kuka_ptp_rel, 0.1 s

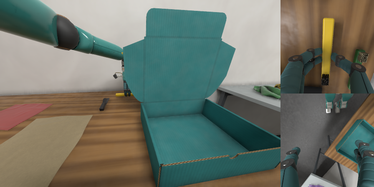R joints 103 61 -50 113 117 -110 -7, 344 -141 1176, 0 0 -100, 0 100 0, 126, tips 0 -75 146, 12 74 147, -12 74 147. L joints 64 67 -63 48 -89 77 45, 519 546 841, 0 1 -100, 63 77 1, 17, tips 0 16 145, 12 -18 147, -12 -18 147. Torso joints 483. Base. Head 46 22. Camera 173 67 1076, 64 67 -38, 72 -69 0

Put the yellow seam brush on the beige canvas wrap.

L: PTP_REL {A1 -0.17, A2 2.24, A3 0.38, A4 3.23, A5 0.45, A6 0.79, A7 -1.19}
L: GRIP(2.3)
